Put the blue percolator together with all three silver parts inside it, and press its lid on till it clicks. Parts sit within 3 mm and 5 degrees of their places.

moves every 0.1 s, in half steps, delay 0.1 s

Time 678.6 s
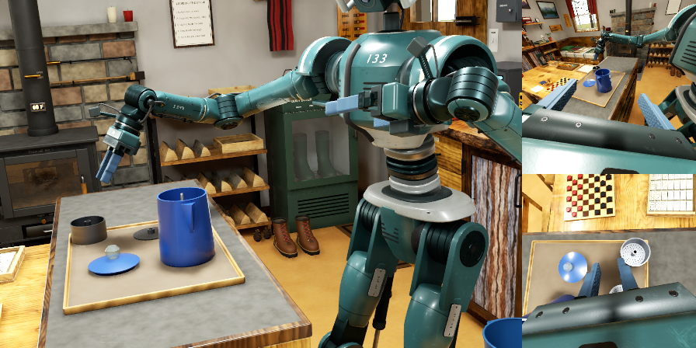C514 R394588605452584475454500589031e470560671 L534541501435521573575531558110e625573487

R440564535501516502500
R454574527
R473568515
R489552505
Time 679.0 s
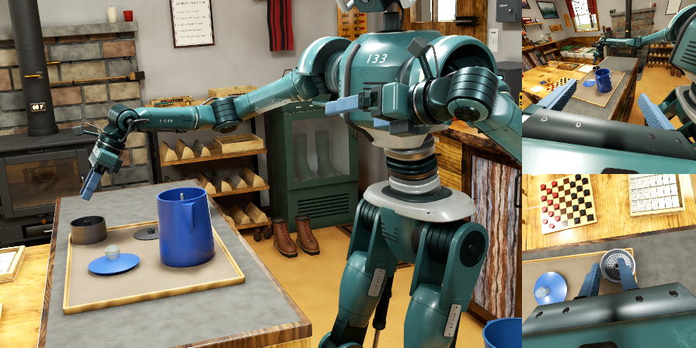C514 R380601613449584481465500594031e469562665 L534541501435521573575531558110e625573487

R498534501500500500500
R500520500
hold
hold
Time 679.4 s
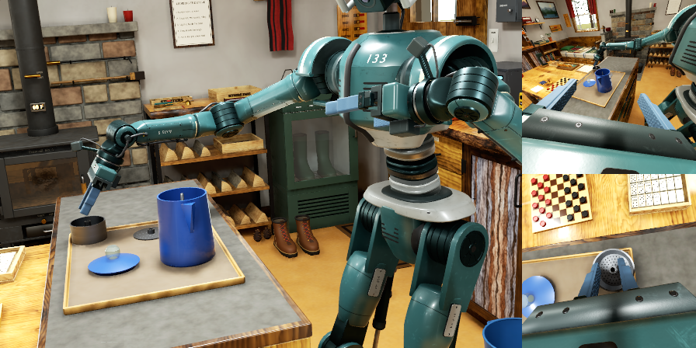C514 R378609614449584481465500594031e470564664 L534541501435521573575531558110e625573487

hold
hold
hold
R501514504
R500528506
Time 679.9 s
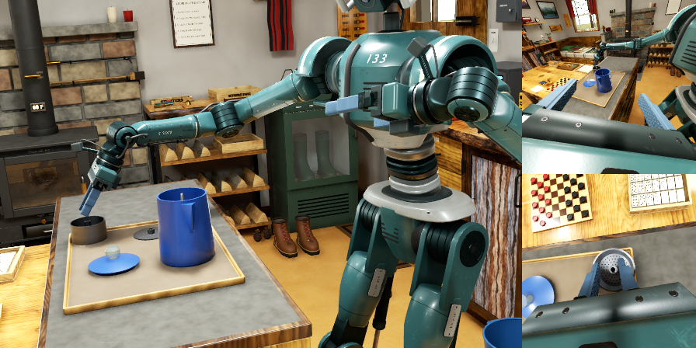C514 R378609614449584481465500594031e470565664 L534541501435521573575531558110e625573487

R499538504
R500538500
R502530499
R501520502
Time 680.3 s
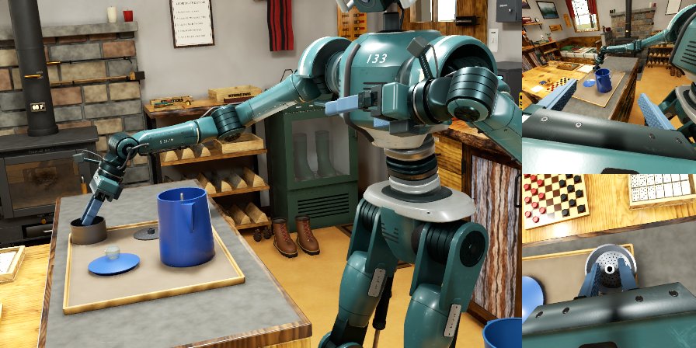C514 R378617615449584481465500594031e471567663 L534541501435521573575531558110e625573487

R500508500
hold
R500500500
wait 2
R500500500500500500469
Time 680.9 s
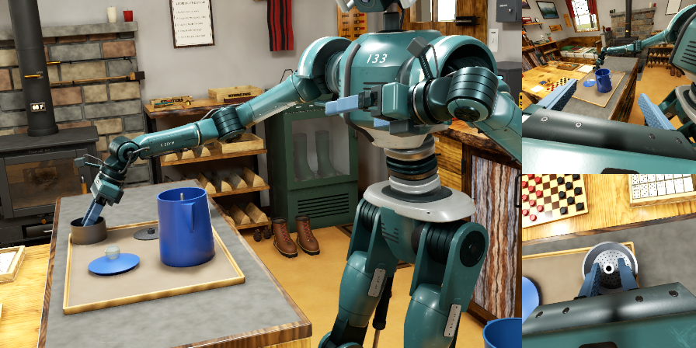C514 R378619615449584481465500594031e471568663 L534541501435521573575531558110e625573487

hold
hold
hold
hold
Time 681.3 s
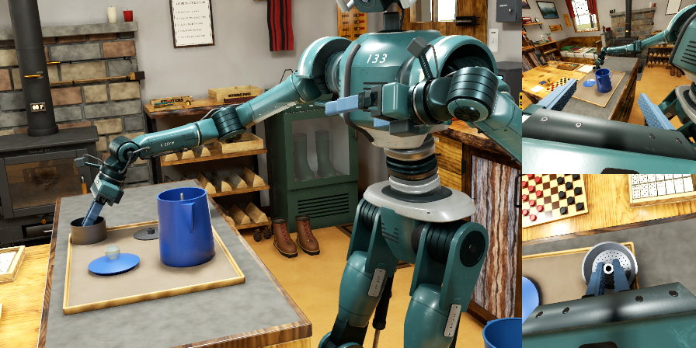C514 R378619615449584481465500594015e471568663 L534541501435521573575531558110e625573487

hold
R500488500
R500468500500498500500
R501442498500492500500
R509418495500488500500
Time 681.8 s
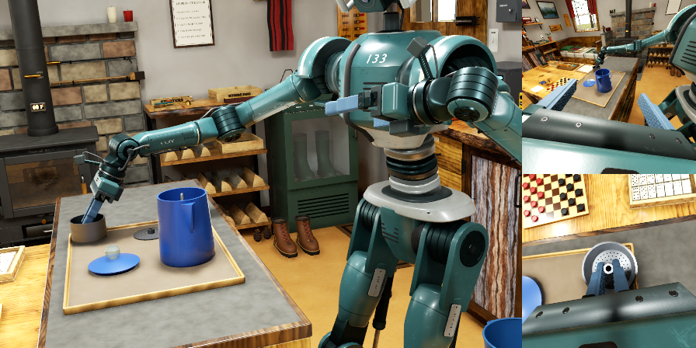C514 R378616615449584481464500593015e471567664 L534541501435521573575531558110e625573487

R520404490500486500500
R532402482500484500500
R546410473500484500500
R561424467500484500500
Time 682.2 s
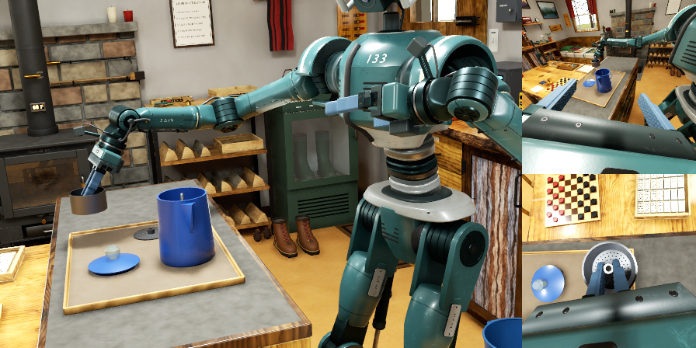C514 R382596612451584475455500589015e470561669 L534541501435521573575531558110e625573487

R574436461500484500500
R583450456499484498500
R588464452499486498500
R592476451500486500500
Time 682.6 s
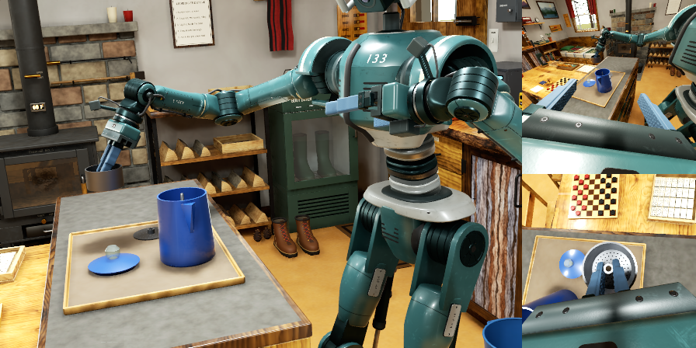C514 R398582604454584470445500583015e470558674 L534541501435521573575531558110e625573487

R594484450500488500500
R595490448499488498500
R595498448499488498500
R595502448499488498500
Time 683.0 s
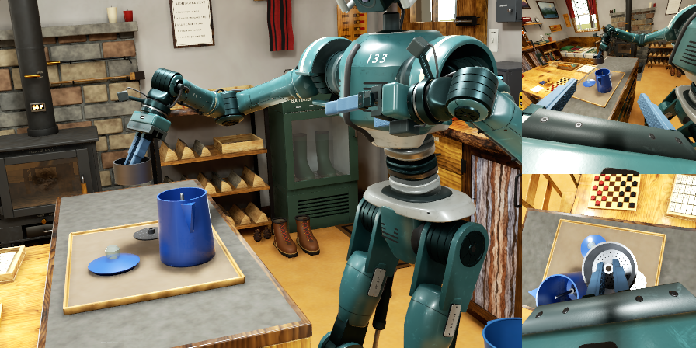C514 R419577593457584466437500577015e471558675 L534541501435521573575531558110e625573487

R595502448499488498500
R594502450500488500500
R579502459500490500500
R561500467499492498500
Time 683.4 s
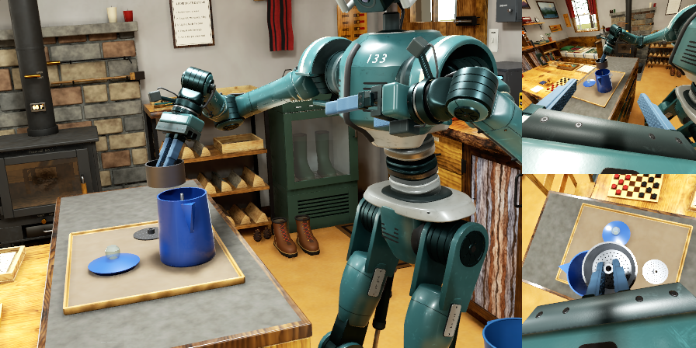C514 R439578582461584462430500571015e470561671 L534541501435521573575531558110e625573487

R541500477
R523500487500498500500
R512500492
hold
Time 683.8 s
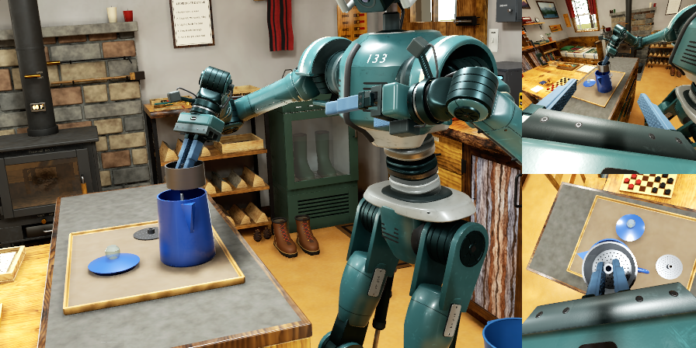C514 R449578577463584461427500569015e470563667 L534541501435521573575531558110e625573487

hold
hold
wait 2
R491504490
R481508481
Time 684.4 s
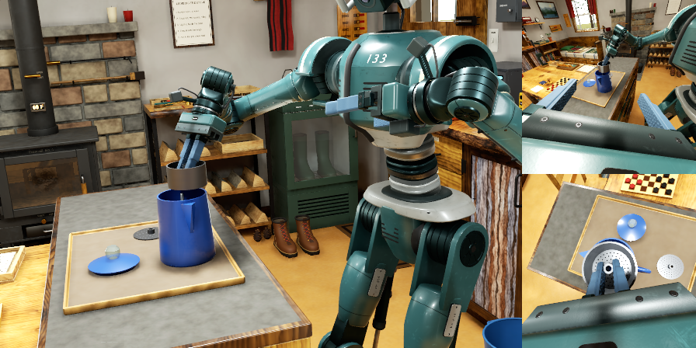C514 R450578576463584461427500569015e470563666 L534541501435521573575531558110e625573487

R483510480
R490512486
R496514495
R500516500
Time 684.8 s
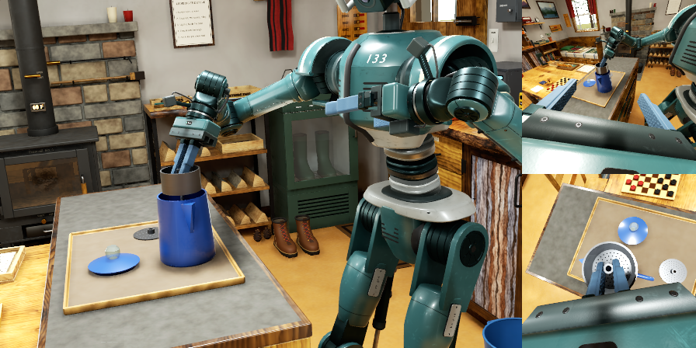C514 R447580573463584461427500569015e469563663 L534541501435521573575531558110e625573487

R500522500
R500528500
R500542500
R500552500
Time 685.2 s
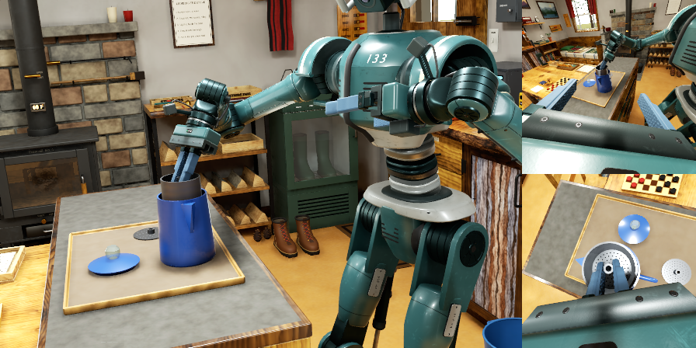C514 R447585573463584461427500569015e470566664 L534541501435521573575531558110e625573487

R500554500
R501550502
R501536502
R500520500
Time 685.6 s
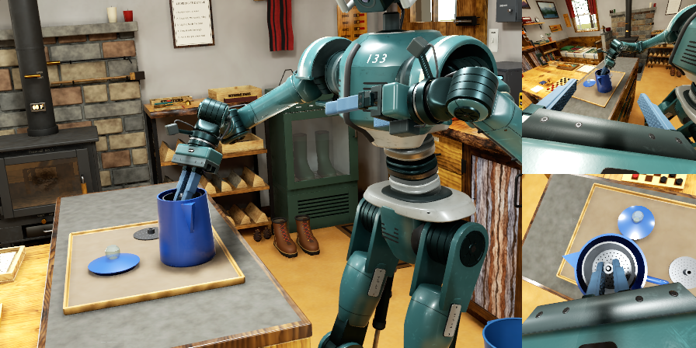C514 R447597573463584461427500569015e473570666 L534541501435521573575531558110e625573487

hold
R500502500500500500516
hold
hold
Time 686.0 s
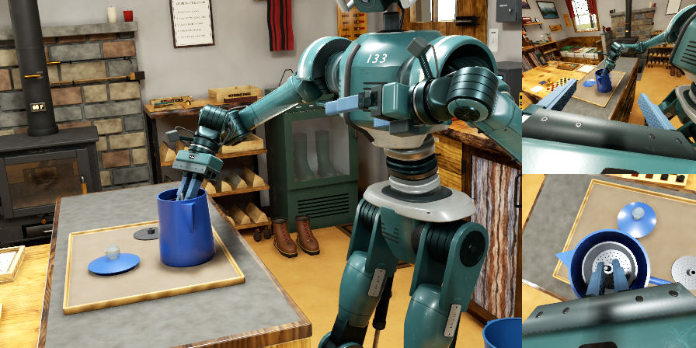C514 R446599573463584461427500569015e474571667 L534541501435521573575531558110e625573487

hold
hold
hold
R500478500
R499452502
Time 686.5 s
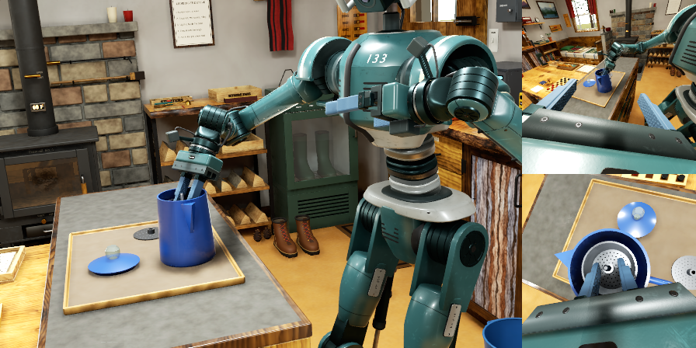C514 R446600573463584461427500569031e474571667 L534541501435521573575531558110e625573487

R491430513500502500500
R480426529500506500503
R461450556500512500500
R445480580501518498500
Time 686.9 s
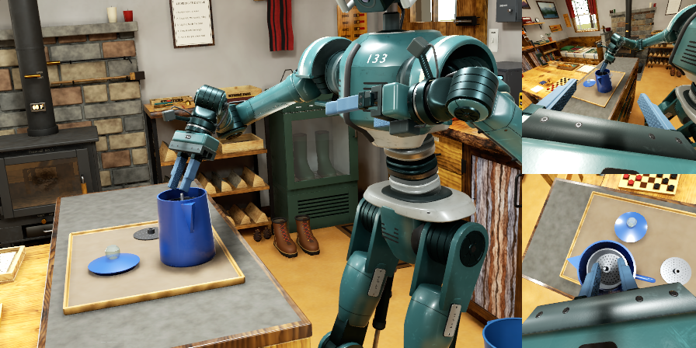C514 R444586576462584461429500570031e471566667 L534541501435521573575531558110e625573487

R438504590501522498500
R438516590501524498500
R439528588501526498500
R444542582502526499500
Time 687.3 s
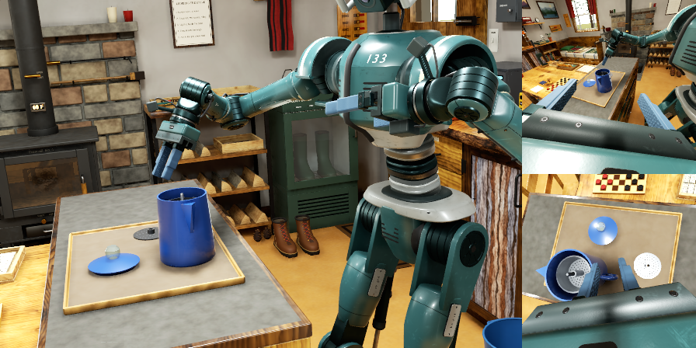C514 R432585594458585468441501581034e474562680 L534541501435521573575531558110e625573487

R450558574502522499500
R457572564502516499500
R469586547
R478592532
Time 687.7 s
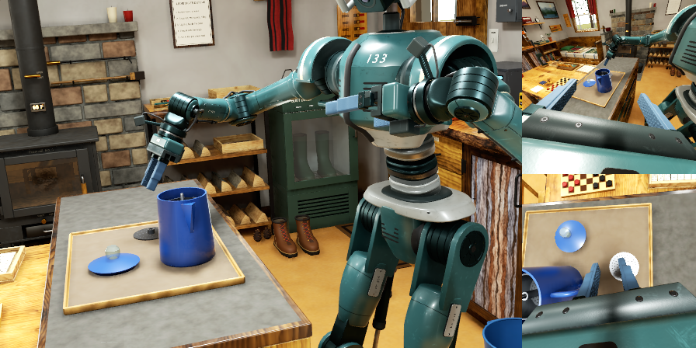C514 R420597611454585476455500589034e480562689 L534541501435521573575531558110e625573487

R488578516500500500500
R495560506
R500538500
R500520500
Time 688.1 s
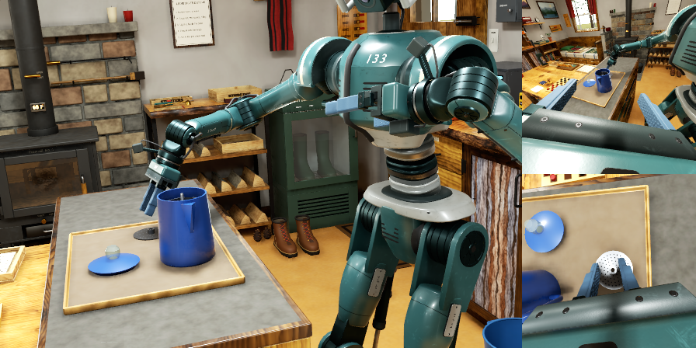C514 R417614616454586477455500589034e483566691 L534541501435521573575531558110e625573487

R500508500
hold
hold
hold
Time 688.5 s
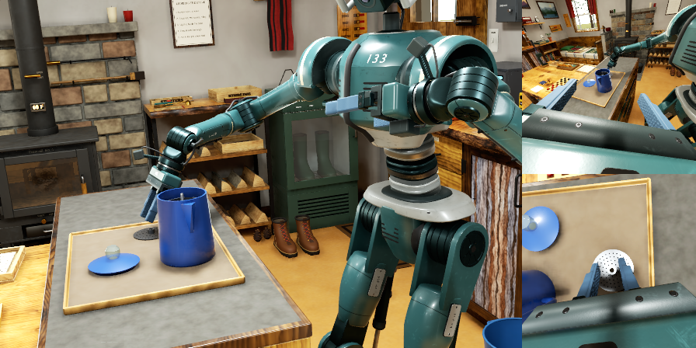C514 R417617616454586477455500589034e483567691 L534541501435521573575531558110e625573487

hold
R502520501
R503540503
R504540505
R502528501
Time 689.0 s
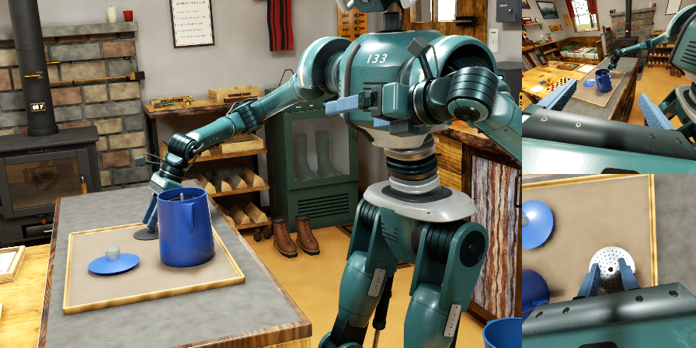C514 R417622616454586477455500589034e484568691 L534541501435521573575531558110e625573487

R502516499
hold
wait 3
R500498500500500500466
hold
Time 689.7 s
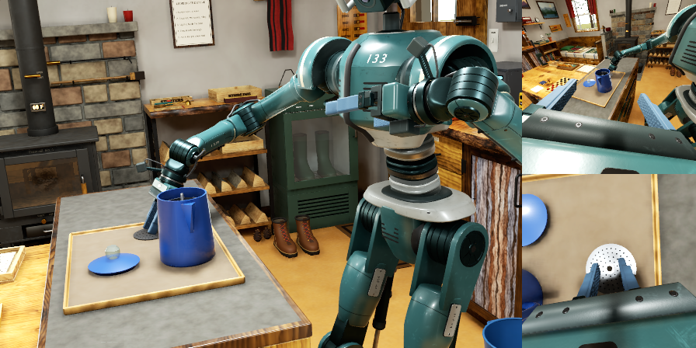C514 R418625616454586477455500589034e485569690 L534541501435521573575531558110e625573487

R498500501
hold
hold
hold
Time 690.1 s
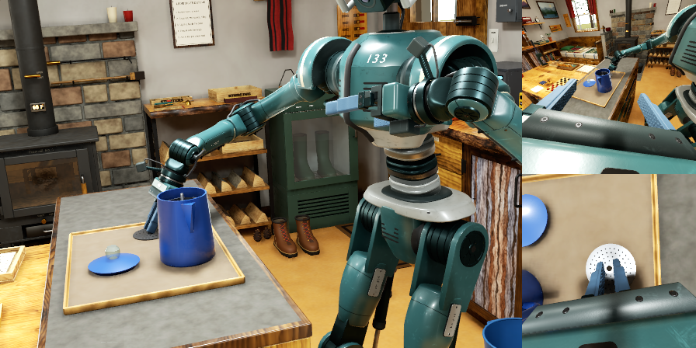C514 R418625616454585477455500589016e485569691 L534541501435521573575531558110e625573487

R500490500
R500470500500498500500
R500442500500494500500
R502418499500490500500
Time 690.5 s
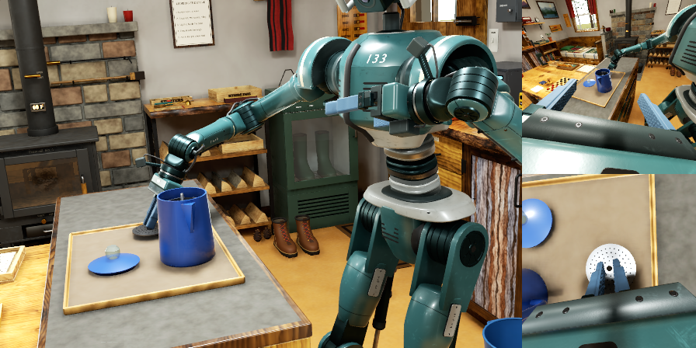C514 R418620616454585476454500589016e484568691 L534541501435521573575531558110e625573487

R503402495500488500500
R507396489502488499500
R516400476502486499500
R528410462500484500500
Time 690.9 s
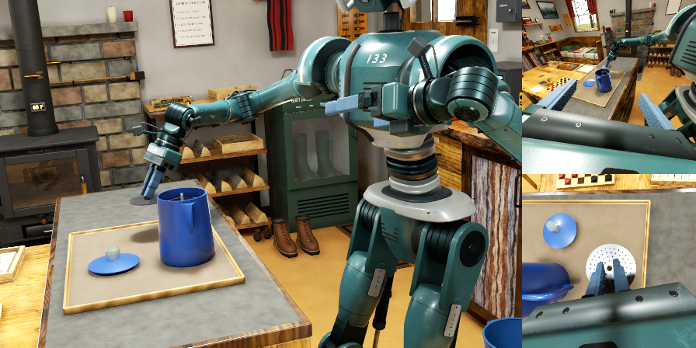C514 R419599614456586473447499584016e482561693 L534541501435521573575531558110e625573487

R541426443500484500500
R551446428500484500500
R557470420499486498500
R560488415499486498500
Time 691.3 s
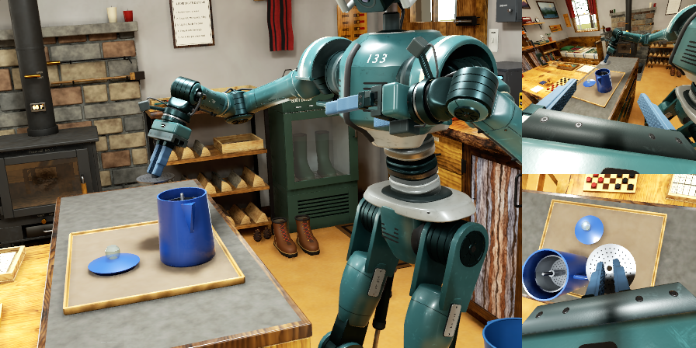C514 R429585601460586468437499577016e477559687 L534541501435521573575531558110e625573487

R561498414500488500500
R561500414498488501500
R554502425498490501500
R541500443500492500500
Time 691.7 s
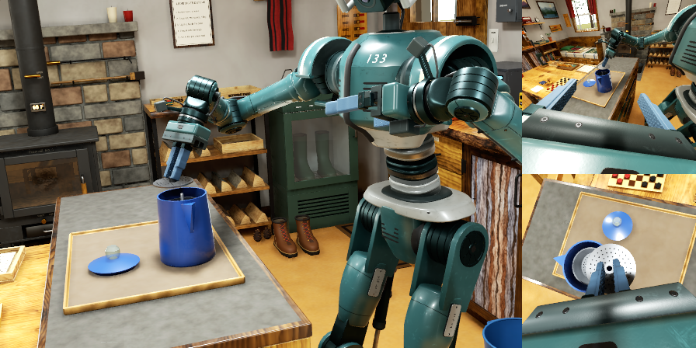C514 R442584582463586464430500571016e472564673 L534541501435521573575531558110e625573487

R528500462500494500500
R518500476
R509502487
hold
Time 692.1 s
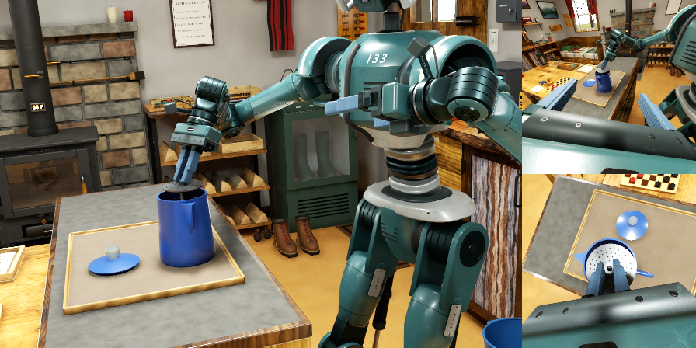C514 R448584575464586463427500569016e470565665 L534541501435521573575531558110e625573487

R500500500
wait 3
R496506495
R493512490
R493514492
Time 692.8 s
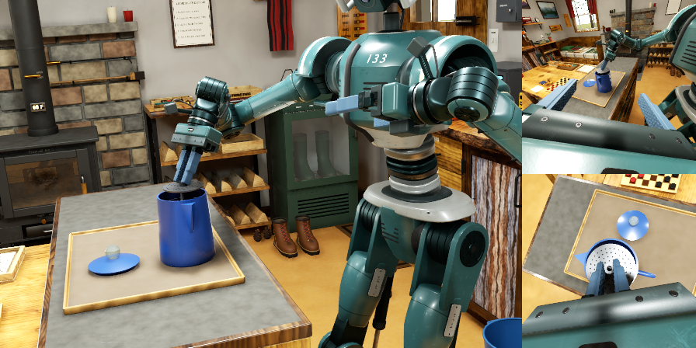C514 R448585574464586463427500569016e470566664 L534541501435521573575531558110e625573487

R497512497
R499512498498500501500
R500514500
R500520500
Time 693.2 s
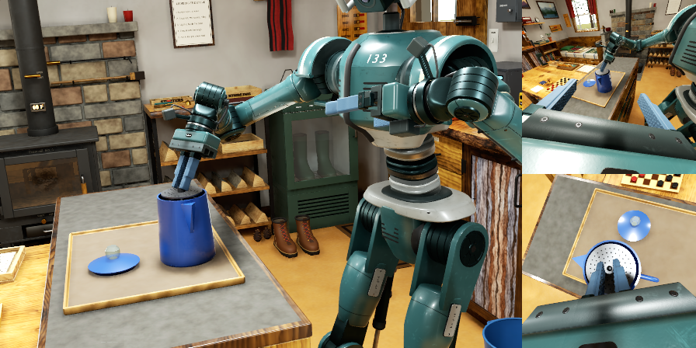C514 R447587573464585462427500569016e471567663 L534541501435521573575531558110e625573487

R500526500
R500522500
R500514500
R500506500
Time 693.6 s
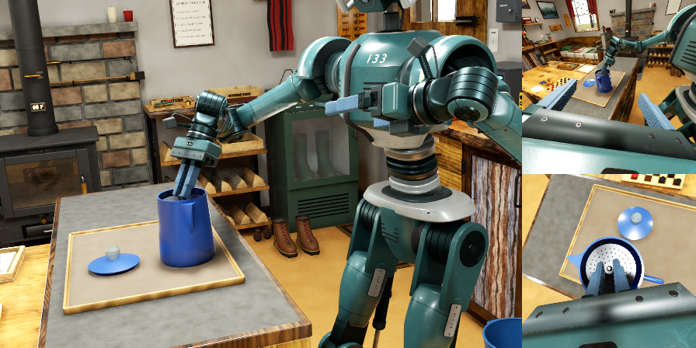C514 R447592573464585462427500569016e472569664 L534541501435521573575531558110e625573487

R500502500500500500518
hold
hold
hold
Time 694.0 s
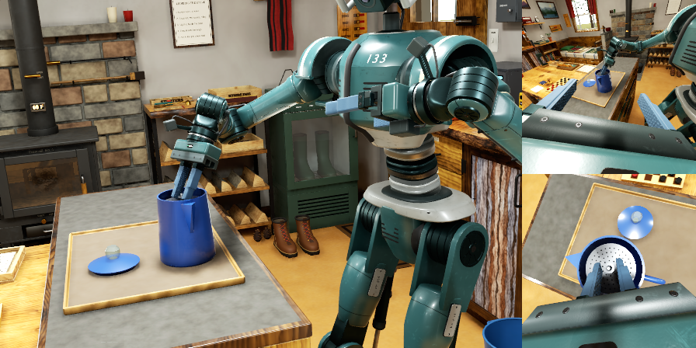C514 R447593573464585462427500569031e472569665 L534541501435521573575531558110e625573487

hold
hold
R500480500
R494462500500500500516
R471454494501502498500
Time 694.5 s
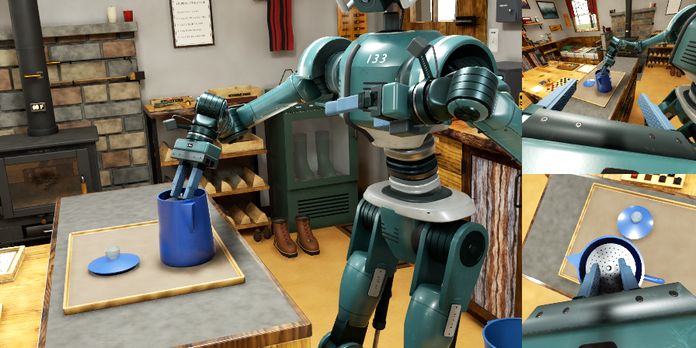C514 R447592573464585462427500569034e472569664 L534541501435521573575531558110e625573487

R444458488505506494500
R421478482506508494500
R412500479505508494500
R408516480506510494500
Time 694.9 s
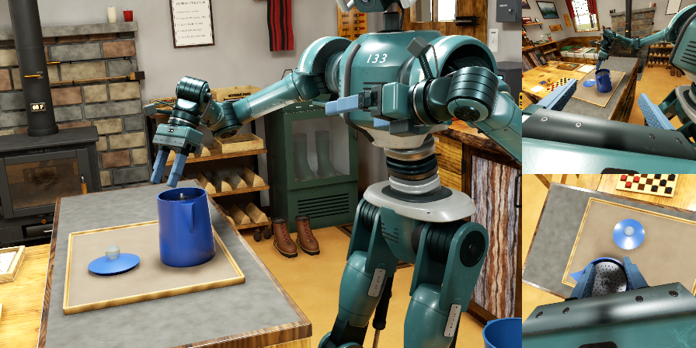C514 R435583570466587466430500571050e468563657 L534541501435521573575531558110e625573487

R409528482506510494500
R415544482506510494500
R426558485507510496500
R444570488504506499500
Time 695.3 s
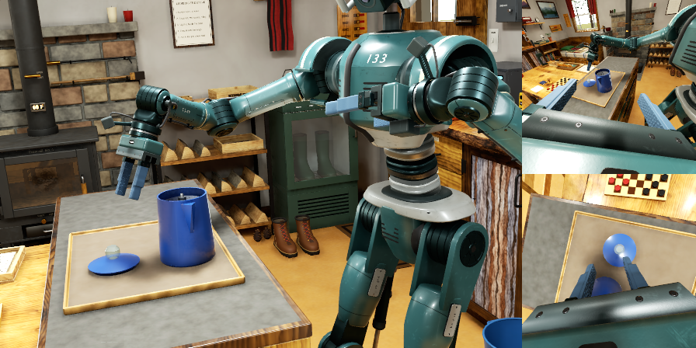C514 R416589566468591472435501576050e466560645 L534541501435521573575531558110e625573487

R460578491
R475570495
R489554497
R498534499
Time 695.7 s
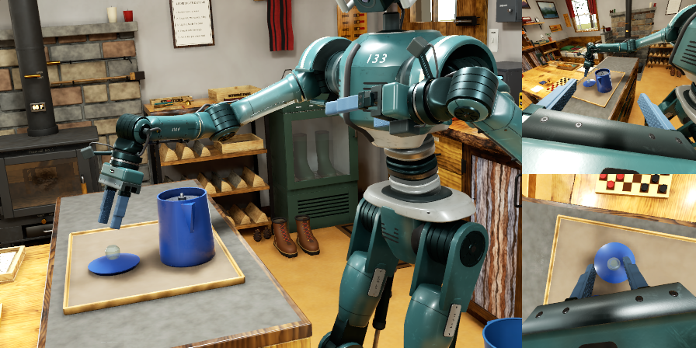C514 R406604564469591475438500578050e468562638 L534541501435521573575531558110e625573487

R500520500
hold
hold
R500500500
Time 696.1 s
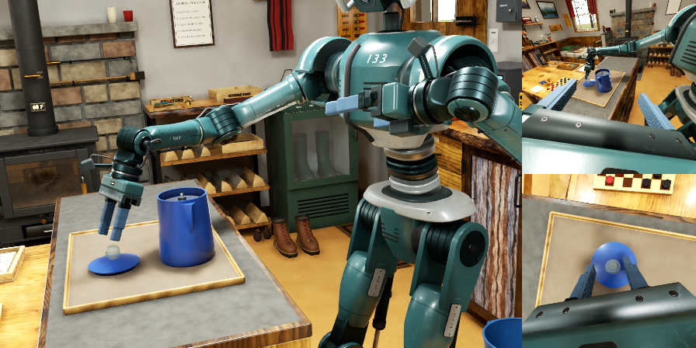C514 R406609564468591475438500578050e469564638 L534541501435521573575531558110e625573487

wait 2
R499516502
R495530506499502498500
R497540505
R500542500500500500500
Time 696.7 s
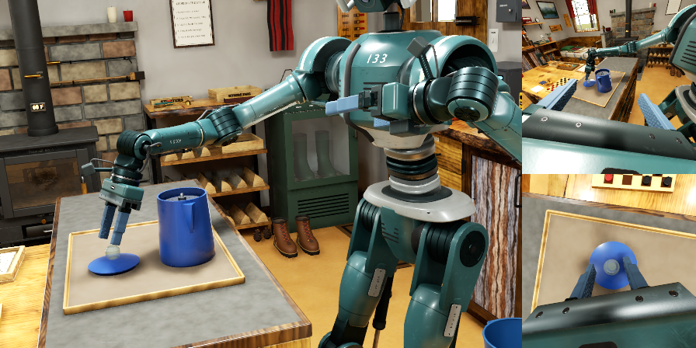C514 R405613565468591475438500579050e469565638 L534541501435521573575531558110e625573487

R500536500
R500520500
R501510502
hold
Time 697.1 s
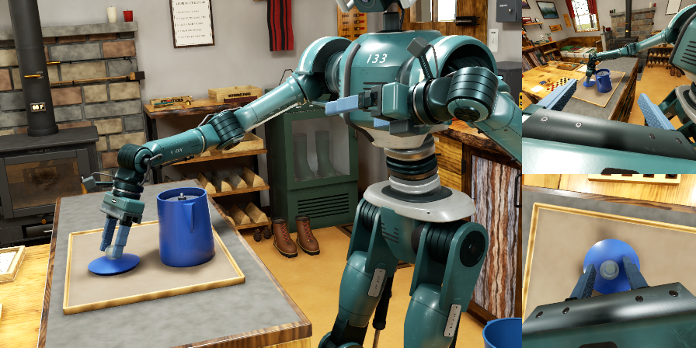C514 R405620565468591475438500579050e470567637 L534541501435521573575531558110e625573487

hold
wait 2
R500498500500500500460
R500498500500500500460
R500500500500500500460
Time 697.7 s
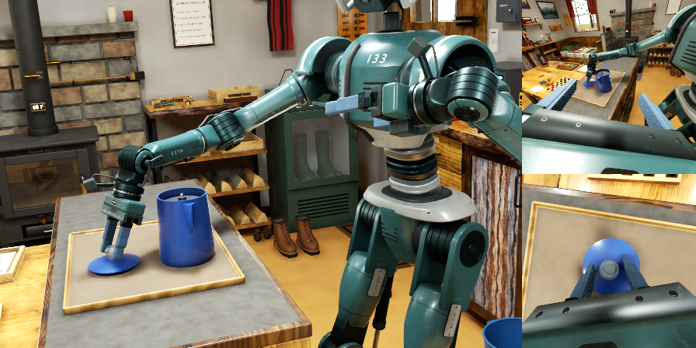C514 R405620565468591475438500578045e470568637 L534541501435521573575531558110e625573487

R500500500500500500464
hold
hold
R500490500
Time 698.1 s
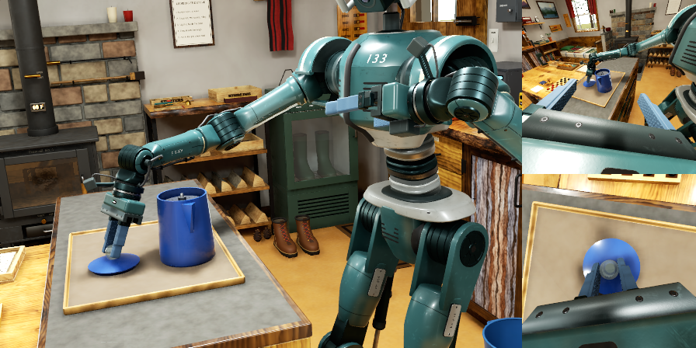C514 R405620565468591475438500579030e470568637 L534541501435521573575531558110e625573487

R500470500500498500500
R498442501
R498416501500496500500
R500400500500494500500
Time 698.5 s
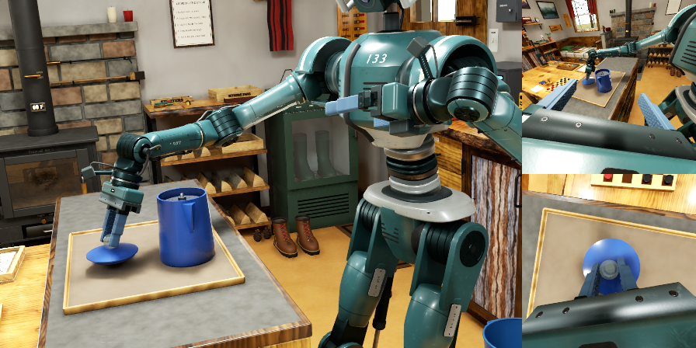C514 R405611565468591474437500578030e469565638 L534541501435521573575531558110e625573487

R500394500500494500500
R509394501500494500500
R522398504500494500500
R543418512500494500500
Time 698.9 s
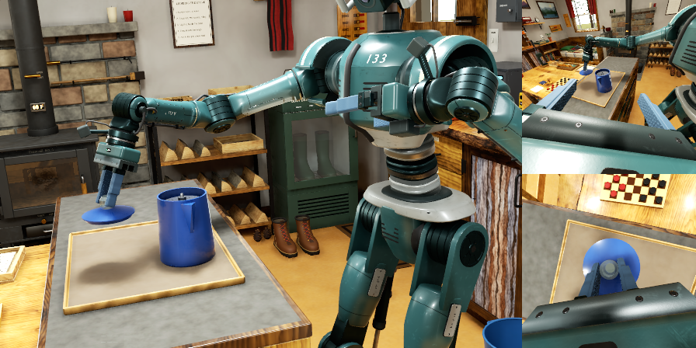C514 R407588565470591473433500575030e466556640 L534541501435521573575531558110e625573487

R573446519500494500500
R594474526500494500500
R602494527e508526552
R602504527499496498500e512532545
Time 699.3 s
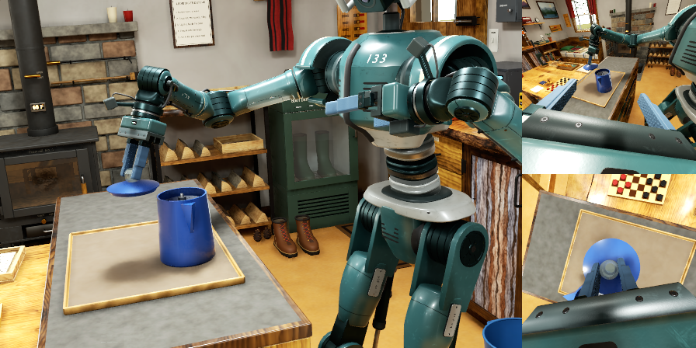C514 R424578570470591471430500572030e465555649 L534541501435521573575531558110e625573487

R602506525499494498500e511524543
R591504524e509514535
R571504520501496498500e507510523
R548504513
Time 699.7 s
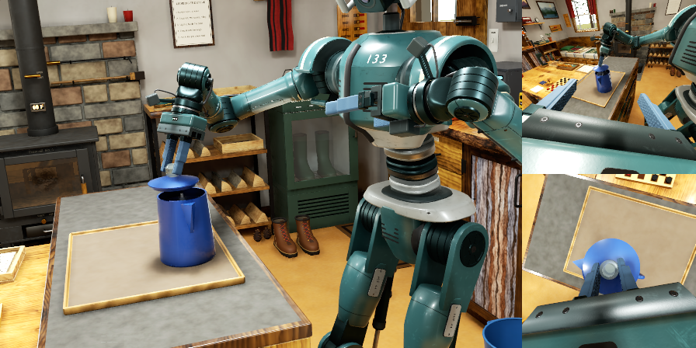C514 R444578575471591470428500569030e467560658 L534541501435521573575531558110e625573487

R529502506
R515502502500500500500
hold
hold
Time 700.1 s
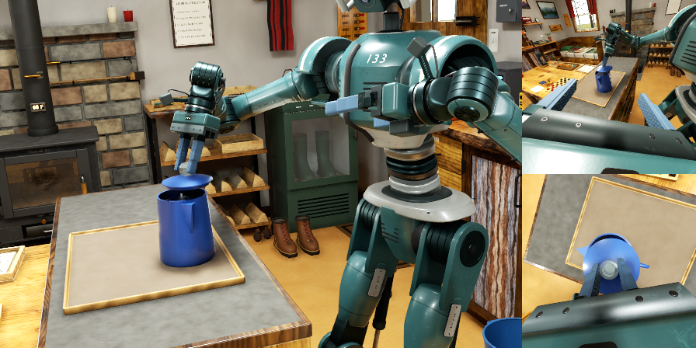C514 R450579577472591470427500569030e468561660 L534541501435521573575531558110e625573487

hold
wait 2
R491506490
R484512482
R486516481
